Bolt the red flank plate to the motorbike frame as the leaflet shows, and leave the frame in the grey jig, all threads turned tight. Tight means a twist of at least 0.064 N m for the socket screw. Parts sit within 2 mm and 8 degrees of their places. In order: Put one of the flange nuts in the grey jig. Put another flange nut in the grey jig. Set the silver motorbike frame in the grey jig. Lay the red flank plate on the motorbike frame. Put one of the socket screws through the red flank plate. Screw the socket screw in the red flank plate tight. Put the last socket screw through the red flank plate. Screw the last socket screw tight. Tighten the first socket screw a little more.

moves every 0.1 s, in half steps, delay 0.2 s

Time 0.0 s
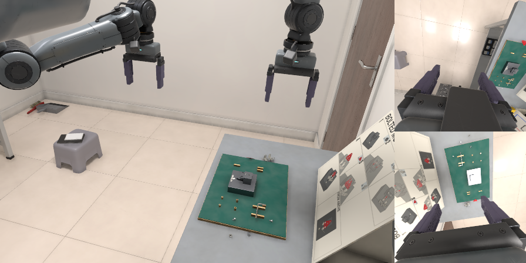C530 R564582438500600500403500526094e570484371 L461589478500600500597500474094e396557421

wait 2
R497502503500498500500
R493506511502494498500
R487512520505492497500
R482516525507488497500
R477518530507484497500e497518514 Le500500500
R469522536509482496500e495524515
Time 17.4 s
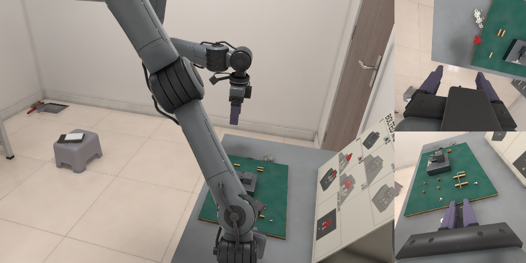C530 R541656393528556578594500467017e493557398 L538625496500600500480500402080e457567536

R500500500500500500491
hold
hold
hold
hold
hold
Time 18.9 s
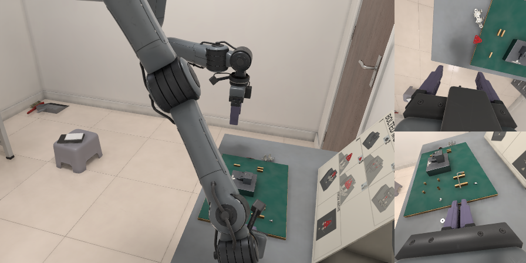C530 R541655393527556578594500467009e491559401 L538625496500600500480500402080e457567536

Re486508493
Re485508485
R500500498e484508481
Re485506475
Re483506469
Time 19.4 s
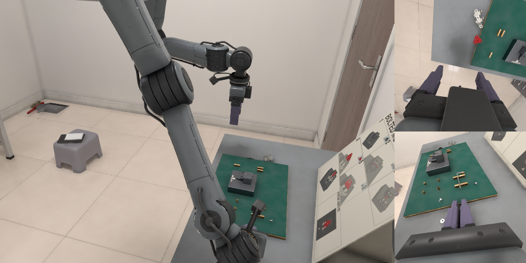C530 R542655393527556578594500467009e487561400 L538625496500600500480500402080e457567536

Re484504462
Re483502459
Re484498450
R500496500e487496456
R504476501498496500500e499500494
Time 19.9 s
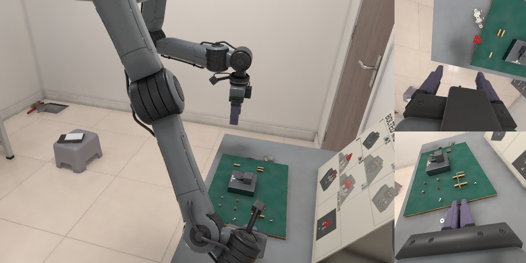C530 R542655393528556578594500467009e483562391 L538625496500600500480500402080e457567536

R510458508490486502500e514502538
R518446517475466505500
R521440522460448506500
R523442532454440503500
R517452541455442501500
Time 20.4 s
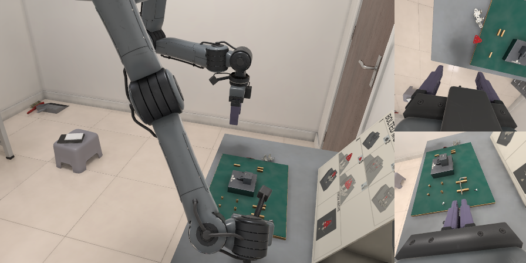C530 R543648395516564575598499479009e484562394 L538625496500600500480500402080e457567536

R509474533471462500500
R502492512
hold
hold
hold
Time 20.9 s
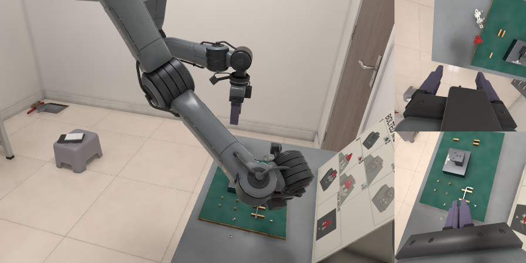C530 R547638402490585552598500518007e487561408 L538625496500600500480500402080e457567536

R495506495493470497538
R487512488487440497500
R487514484487430495500
R487514486488430492500
R487514486490430490500
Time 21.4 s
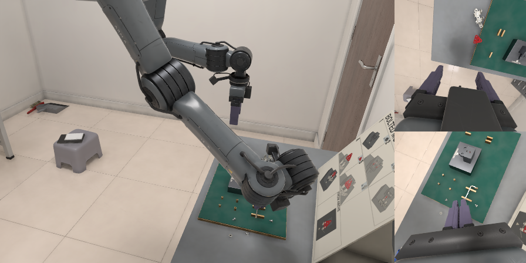C530 R545639400478588543589500546007e488560401 L538625496500600500480500402080e457567536

R489514486490430490500
R491514486492430489500e489504484
R493512487495430487500e479508488
R494512489497432486500e478508480
R496514489497432486500e473510477
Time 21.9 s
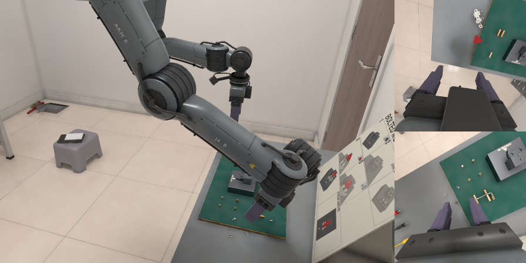C530 R542643396467593514540500591045e486561395 L538625496500600500480500402080e457567536

R500514488499430484500
R498514490501430484500
R498512488503430485500
R496512491505430487500
R496514493508432488500
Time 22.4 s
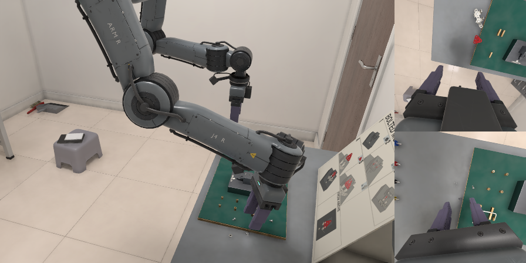C530 R541647394477597495481500598045e480562388 L538625496500600500480500402080e457567536

R497514495510432488500
R499512496512430489500
R497510496512432491500
R497510496511436492500
R495510497511444494500
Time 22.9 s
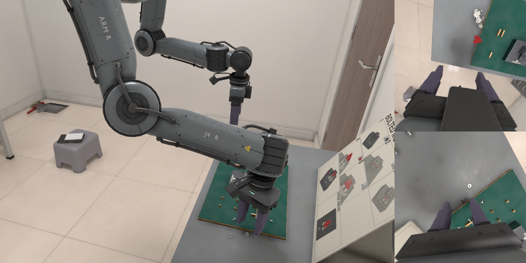C530 R540651392495600494420499559045e474559370 L538625496500600500480500402080e457567536

R496506499507462496500
R500502498504480499500
R502502500502492500500
R502500500
hold
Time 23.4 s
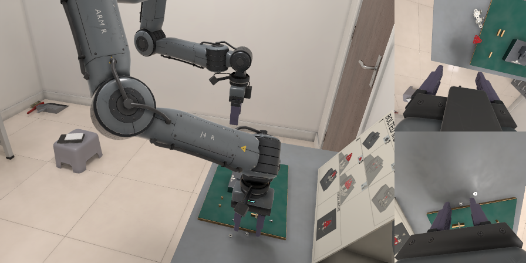C530 R539653391500600499403500525045e473556364 L538625496500600500480500402080e457567536

hold
hold
R500514498502500500472
R498528498
R498526500
R500516500
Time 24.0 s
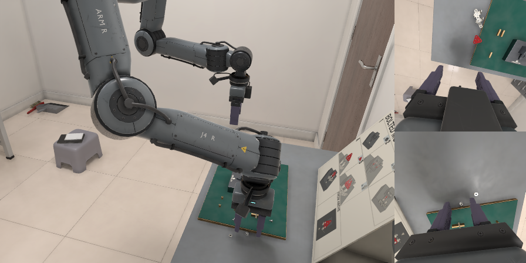C530 R539654391500600500403500525045e473556364 L538625496500600500480500402080e457567536

R500510500
R500508500
hold
hold
hold
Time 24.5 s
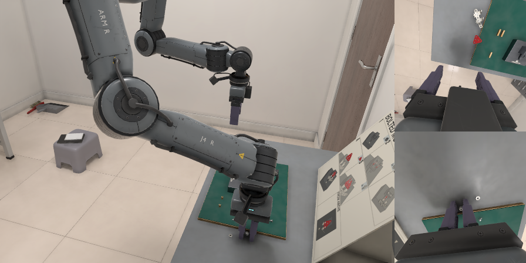C530 R539659391500600500403500525017e474557366 L538625496500600500480500402080e457567536

hold
R498498498
hold
R500498500
R502500502500500500490
hold
R500500500
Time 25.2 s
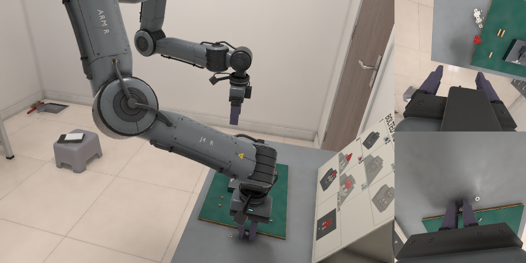C530 R539658391500600500403500525017e473557365 L538625496500600500480500402080e457567536

hold
hold
hold
hold
R500500500500500500497
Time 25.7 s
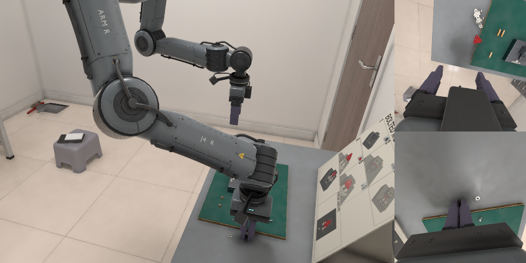C530 R539658391500600500403500525008e474557365 L538625496500600500480500402080e457567536

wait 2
R500494500
R500486500
R500478500
R498472500504506501500
R491468506518530500500
R482468512535554501500
R476472513542566506500
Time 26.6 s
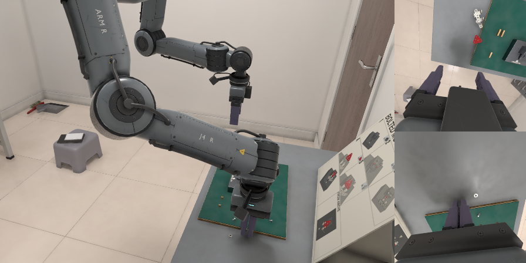C530 R539654391500600502404500527008e472556364 L538625496500600500480500402080e457567536

R479476515545570509500
R481480518545570511500
R479482517544568515500
R479482517545568519500
R481484518545568519500
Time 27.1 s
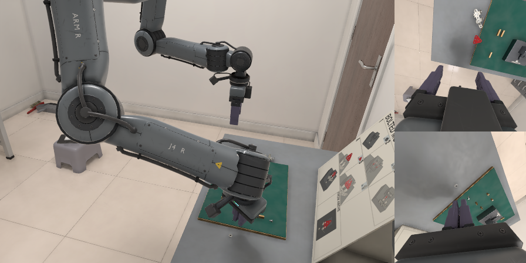C530 R534646395507593537436475573008e459559363 L538625496500600500480500402080e457567536

R481486518547566521500
R481486518548564525500e459508517
R485486517548564527500e459508519
R485488517548562527500
R483490518548560527500
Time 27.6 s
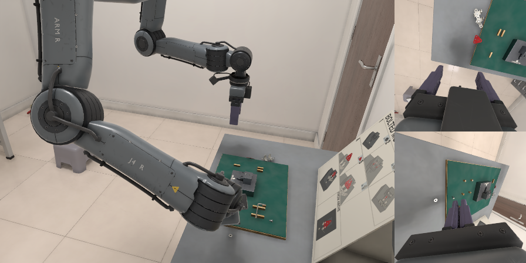C530 R528642399523573565497434575008e447562368 L538625496500600500480500402080e457567536

R485490517551560528500
R487492515553558528500e463506538
R487494515553556528500e458500523
R488496511553554528500e460502533
R488498511554554526500e466508554
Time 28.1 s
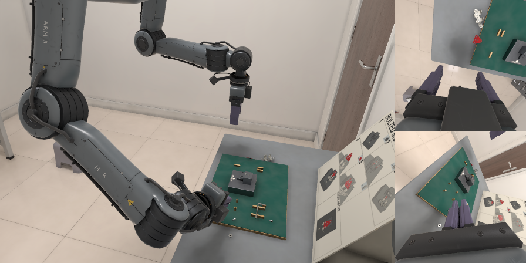C530 R524639404548548573549416523008e436565378 L538625496500600500480500402080e457567536

R488500513556554523500
R486502513558552523500
R488504509557550521500
R488508509557548519500
R488510509557548517500
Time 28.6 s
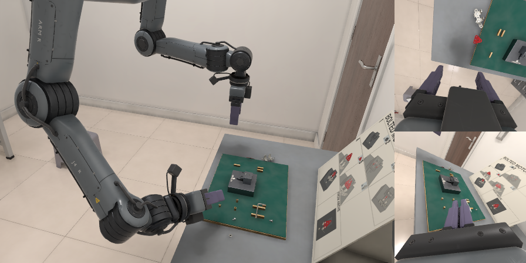C530 R520638407577525559561442445008e426566396 L538625496500600500480500402080e457567536

R486512509556548515500
R485518507555548511500
R487526507550542506500
R493536506531526504500
R500540500
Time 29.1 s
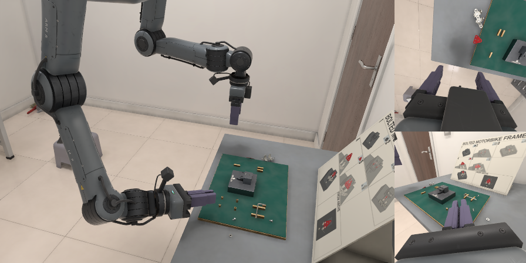C530 R517641409594513532534487407008e426566410 L538625496500600500480500402080e457567536

R501532496
R500522498
R498514500500500500500
R500508500
hold
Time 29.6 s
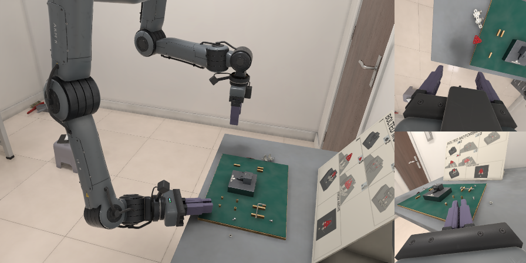C530 R516650410597511523523500403008e435569403 L538625496500600500480500402080e457567536

hold
hold
R498504500
R500506500
R500506500
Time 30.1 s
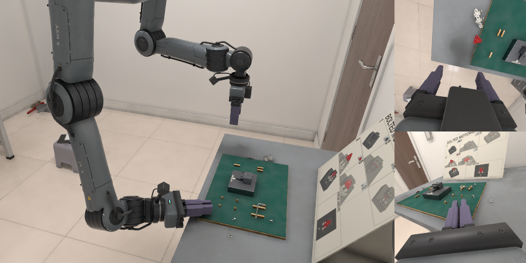C530 R516651410597510523523500403008e437569401 L538625496500600500480500402080e457567536

R500506502
hold
hold
R500502500500500500513
hold
